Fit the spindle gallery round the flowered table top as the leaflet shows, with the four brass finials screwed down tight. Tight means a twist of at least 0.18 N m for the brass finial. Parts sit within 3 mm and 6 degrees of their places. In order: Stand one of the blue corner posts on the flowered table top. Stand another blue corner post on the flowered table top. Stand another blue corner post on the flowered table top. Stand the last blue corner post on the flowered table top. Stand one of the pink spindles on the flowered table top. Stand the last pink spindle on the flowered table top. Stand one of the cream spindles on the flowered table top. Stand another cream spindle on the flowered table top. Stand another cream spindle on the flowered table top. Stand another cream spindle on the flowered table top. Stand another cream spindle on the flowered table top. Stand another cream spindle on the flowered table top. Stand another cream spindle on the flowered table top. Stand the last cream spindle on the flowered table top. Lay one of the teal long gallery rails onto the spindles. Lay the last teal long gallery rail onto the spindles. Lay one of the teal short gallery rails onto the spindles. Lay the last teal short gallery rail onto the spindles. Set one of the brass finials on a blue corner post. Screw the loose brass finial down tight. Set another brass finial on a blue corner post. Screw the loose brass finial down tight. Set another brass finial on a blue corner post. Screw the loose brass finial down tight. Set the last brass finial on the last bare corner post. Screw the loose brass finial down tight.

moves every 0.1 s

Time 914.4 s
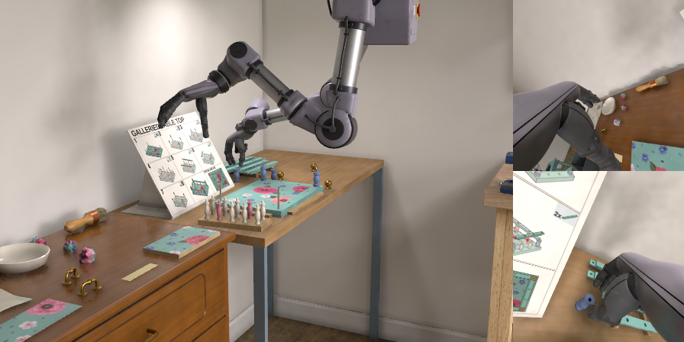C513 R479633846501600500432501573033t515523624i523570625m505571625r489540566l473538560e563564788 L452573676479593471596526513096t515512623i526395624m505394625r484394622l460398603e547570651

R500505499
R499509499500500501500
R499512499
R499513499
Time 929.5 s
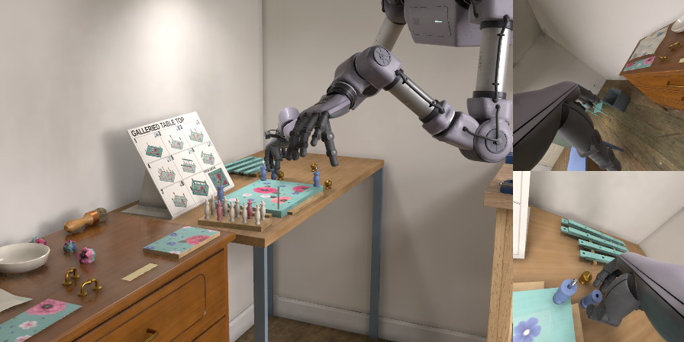C513 R513639840500600500461500592033t515523624i523570625m505571625r489540566l473538559e586553781 L528573583496593465577526558096t515512623i526395624m505394625r484394622l460398603e624570608

hold
R500501500
R500501500
hold
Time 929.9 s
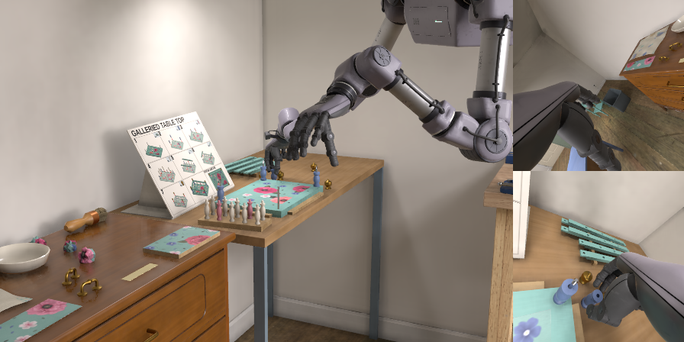C513 R513640840500600500461500592033t515523624i523570625m505571625r489540566l473538559e585553780 L528573583496593465577526558096t515512623i526395624m505394625r484394622l460398603e624570608

Rm500498500
Rt500503500i500496500m500495500
Rm500495500
Rt500503501m500495500
Rt500503501i500496501m500495500
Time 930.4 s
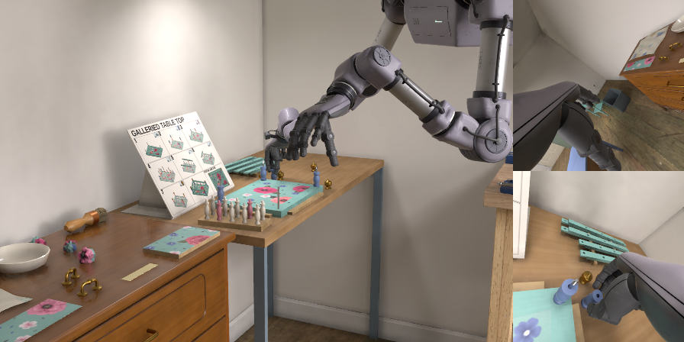C513 R513640840500600500461500592025t515526624i522566625m505565625r489540566l473538559e585553780 L528573583496593465577526558096t515512623i526395624m505394625r484394622l460398603e624570608

Rt500503500m500495500
Rt500505500i500495500m500495500
Rt500505500i499493500m500495500
Rt499500500i499493500m500499500
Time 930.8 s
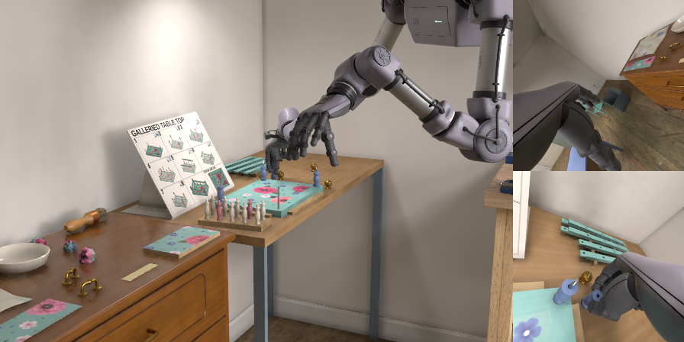C513 R513640840500600500461500592017t515529625i522560626m505560626r489540566l473538559e585553780 L528573583496593465577526558096t515512623i526395624m505394625r484394622l460398603e624570608

Rt500499499i500496499
Rt501508498m500496498
Rt502515496i500497498m500494497r500500497l500500497
Rt501513497i500498499m500495498
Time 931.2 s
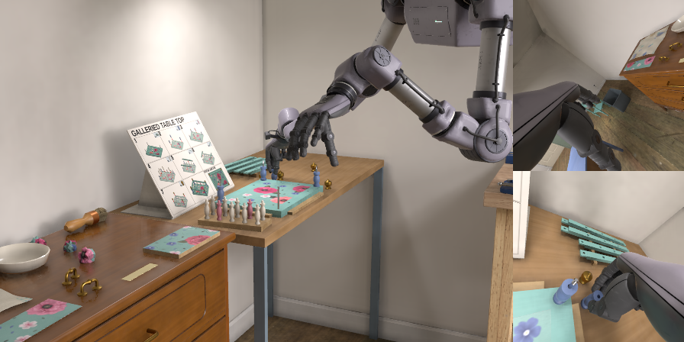C513 R513640840500600500461500592015t515530624i521559625m505560625r489540565l473538559e585553780 L528573583496593465577526558096t515512623i526395624m505394625r484394622l460398603e624570608

Ri500496499m500494498r500500497
Rr500500497l500500498
Rl500500498
Rr500500497l500500498
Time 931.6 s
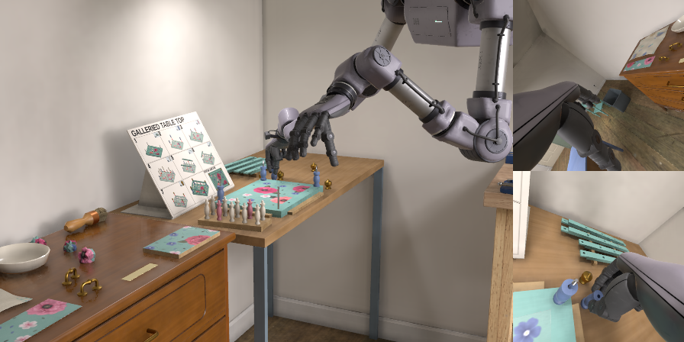C513 R513640840500600500461500592014t515531624i521559625m505560626r489540561l473538555e585553780 L528573583496593465577526558096t515512623i526395624m505394625r484394622l460398603e624570608

R500499500r500501497l500501498
R500490501500498500500
R500479500501495500500r500501498l500501498
R500467493501490500500
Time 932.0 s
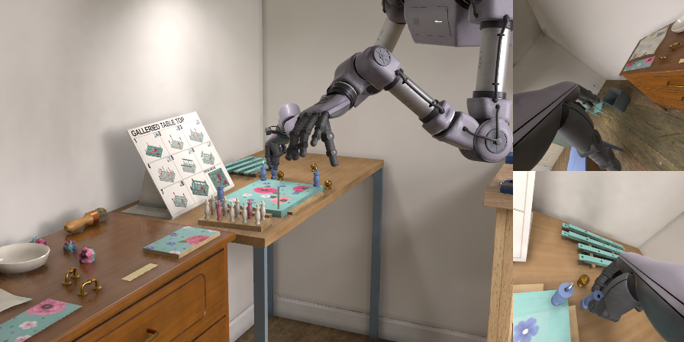C513 R513634840500600501457499590014t515531624i521559625m505560626r488541558l473539553e589551783 L528573583496593465577526558096t515512623i526395624m505394625r484394622l460398603e624570608

R500462482500486500500t501511497m500493497r500501498l500501498
R501471465499483499500t501513497i500495498
R501481451499483499500t501514496i500494498m500492496r500501499l500501499
R501489444499484500500t501515496m500491496
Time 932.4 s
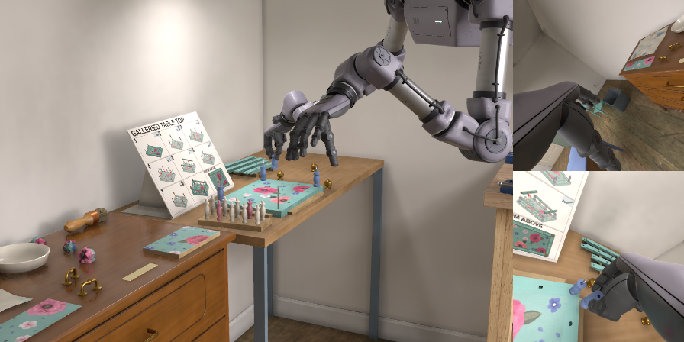C513 R513623825500600501438499579014t515531624i521559625m505560626r488542556l472540551e603544793 L528573583496593465577526558096t515512623i526395624m505394625r484394622l460398603e624570608

R500489443499483500500r500501500
R501490444499483500500
R500490444499483500500
R501490443499484500500
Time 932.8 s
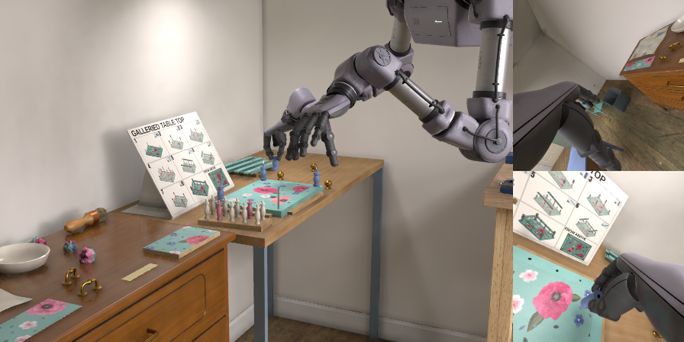C513 R514620805500600501423499564013t515531624i521559625m505560626r488543556l472540551e611545792 L528573583496593465577526558096t515512623i526395624m505394625r484394622l460398603e624570608

R500490445499484500500
R501490444499484500500
R500489443499483500500
R500489444499483500500
